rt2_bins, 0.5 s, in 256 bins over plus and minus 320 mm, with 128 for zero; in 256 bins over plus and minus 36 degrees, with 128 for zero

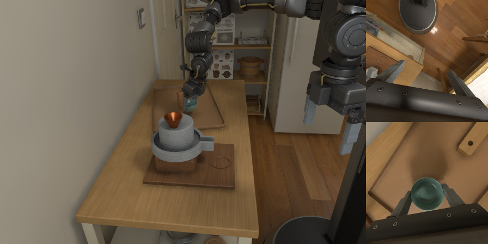R 506 -430 57, 23 -26 -94, -75 -66 0, 74. L 350 200 266, 0 0 -100, 0 100 0, 110. Camera 741 632 605, -16 -85 -51, -97 22 -5

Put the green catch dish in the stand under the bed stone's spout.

0 115 183 129 128 128 156 116 128 128 128 128 128 128 0
